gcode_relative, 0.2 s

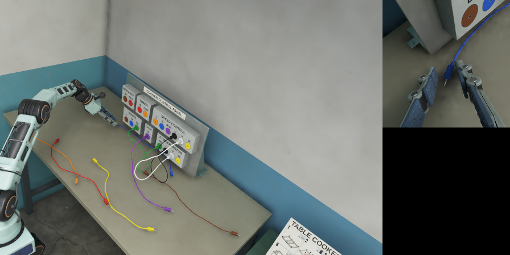R 730 298 27, 61 -35 -71, -49 -87 0, 35. Base. Camera -176 -845 1072, 68 47 -57, 66 -72 20

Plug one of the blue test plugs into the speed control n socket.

G91 G1 X0.0 Y0.0 Z0.0 A-0.5 B0.0 C0.0 S0.4
